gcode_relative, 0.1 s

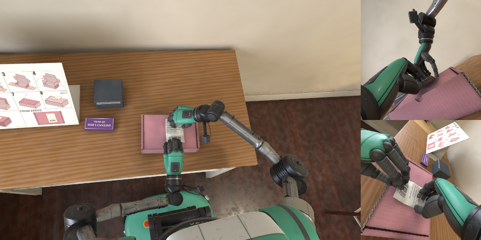R 478 -52 91, 1 1 -100, 31 95 1, 20, tips 15 28 124, 21 63 125, 4 65 125, -13 66 122, -28 67 109. L 406 -27 103, 84 -14 -52, -52 8 -85, 0, tips 15 -40 124, 21 -52 125, 5 -52 125, -12 -48 120, -27 -50 109. Base. Camera 187 126 1105, 29 -18 -94, -18 -98 13

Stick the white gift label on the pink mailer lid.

T1 G91 G1 X0.0 Y0.0 Z0.0 A0.0 B0.0 C0.0 S22.3
T2 M100 (thumb) -0.5 1.3 0.1
T2 M100 (index) -0.2 -1.6 0.2
T2 M100 (middle) 0.0 -1.7 0.1
T2 M100 (ring) -0.1 -1.1 -0.5
T2 M100 (little) -0.1 -1.5 0.0
